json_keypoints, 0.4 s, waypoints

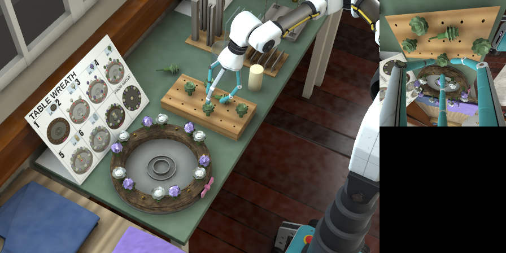R 562 -92 905, 19 33 -93, -87 50 0, 49, tips 0 -31 199, 27 15 199, -27 15 199. Base. Camera -1 936 2229, 33 -52 -78, -85 -53 -1
{"arm": {"points": [539.8, -132.0, 1015.6, 592.3, -109.5, 904.6, 532.5, -75.3, 904.6], "thumb": [0.0, -30.6, 199.1], "index": [27.0, 15.4, 199.3], "middle": [-26.9, 15.0, 199.5]}, "base": [0.0, 0.0, 0.000]}

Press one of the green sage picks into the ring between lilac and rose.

{"arm": {"points": [546.0, -120.2, 981.9, 598.5, -97.7, 870.9, 538.8, -63.5, 870.9], "thumb": [0.0, -29.6, 199.1], "index": [26.1, 14.9, 199.3], "middle": [-25.5, 14.6, 199.5]}, "base": [0.2, 0.0, 0.000]}
